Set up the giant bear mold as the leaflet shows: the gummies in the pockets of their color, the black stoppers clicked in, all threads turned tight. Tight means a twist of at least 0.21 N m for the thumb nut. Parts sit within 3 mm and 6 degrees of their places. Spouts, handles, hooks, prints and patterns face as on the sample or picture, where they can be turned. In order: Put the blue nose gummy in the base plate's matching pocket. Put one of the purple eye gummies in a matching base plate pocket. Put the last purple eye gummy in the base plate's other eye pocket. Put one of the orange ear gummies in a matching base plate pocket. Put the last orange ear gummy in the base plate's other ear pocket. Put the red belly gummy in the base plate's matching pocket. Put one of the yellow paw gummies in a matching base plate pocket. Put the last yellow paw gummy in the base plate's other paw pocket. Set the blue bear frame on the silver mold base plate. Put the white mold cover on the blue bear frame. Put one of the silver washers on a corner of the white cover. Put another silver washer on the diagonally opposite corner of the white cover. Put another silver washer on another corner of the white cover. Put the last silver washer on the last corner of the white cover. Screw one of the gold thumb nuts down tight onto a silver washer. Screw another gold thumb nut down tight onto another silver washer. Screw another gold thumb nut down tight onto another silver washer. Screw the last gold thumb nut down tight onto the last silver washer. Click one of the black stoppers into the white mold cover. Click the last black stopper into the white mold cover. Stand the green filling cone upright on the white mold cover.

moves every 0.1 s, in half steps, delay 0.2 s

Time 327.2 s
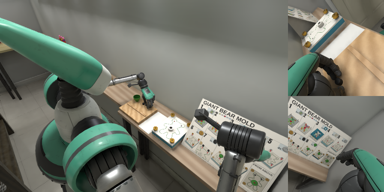C537 R561611315500600500583500555096t515488623i521606624m504606625r487607622l472604602e512626254 L499693476501600500445501584020t515471624i524436625m506436625r490460566l479461559e414639463

Lt500494500i500504500m500505500
Lt500495500i500504500m500505500
Lt500496500i500504501m500505500
Lt500499499i500504500m500500499
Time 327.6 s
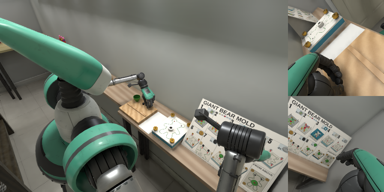C537 R561611315500600500583500555096t515488623i521606624m504606625r487607622l472604602e512626254 L499693476501600500445501584010t515466625i524441625m506441626r490460566l479461559e414639463

Li499506500m500499499
Lt500492498i499502499m500503499
Lt500491498m500505499r500500498l500500498
L499500501m500504499r500500497
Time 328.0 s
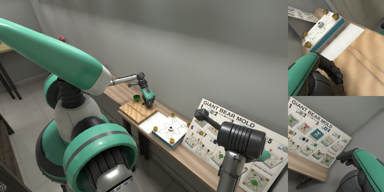C537 R561611315500600500583500555096t515488623i521606624m504606625r487607622l472604602e512626254 L499693476501600500445501584010t515467625i524443626m506441625r490460566l479461559e414639463

L500488500l500500497
L501472499r500500497
L512448489
L526434475t501493498i499503499m500505498r500499498l500499498
